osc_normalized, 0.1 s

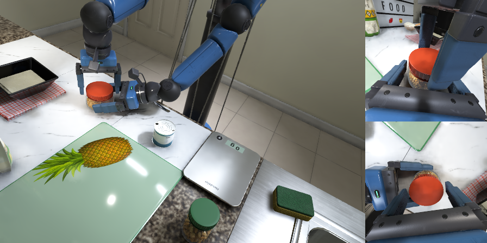R 631 -89 65, 0 0 -100, 75 -66 0, 94. L 630 -87 27, 52 -80 -30, -84 -54 0, 94. Camera 1090 381 549, -70 -26 -66, -50 84 19

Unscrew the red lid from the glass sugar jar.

[0.000, 0.000, 0.000, 0.000, 0.000, 0.000, -0.43, 0.000, 0.000, 0.000, 0.000, 0.000, 0.000, -0.57]
